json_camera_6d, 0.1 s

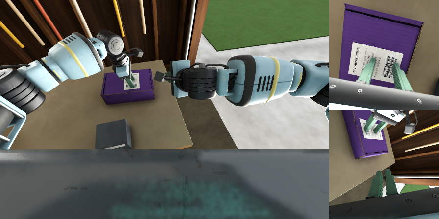R 15 -129 500, -37 -30 88, -8 -93 -36, 9. L -163 -139 638, 15 48 86, 14 85 -50, 40. Base. Head 0 56. Camera 1400, 0 -56 -83
{"right": {"position": [0.015, -0.129, 0.500], "rotation": [-0.926, 0.201, -0.321, -0.078, -0.931, -0.356], "gripper": 0.009}, "left": {"position": [-0.163, -0.139, 0.638], "rotation": [0.979, -0.195, -0.056, 0.141, 0.855, -0.500], "gripper": 0.040}, "base": [0.000, 0.000, 0.000], "head": [-0.001, 0.977]}

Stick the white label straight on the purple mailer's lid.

{"right": {"position": [0.015, -0.129, 0.500], "rotation": [-0.926, 0.200, -0.321, -0.078, -0.932, -0.355], "gripper": 0.009}, "left": {"position": [-0.166, -0.160, 0.605], "rotation": [0.978, -0.201, -0.058, 0.142, 0.841, -0.523], "gripper": 0.040}, "base": [0.000, 0.000, 0.000], "head": [0.000, 0.977]}
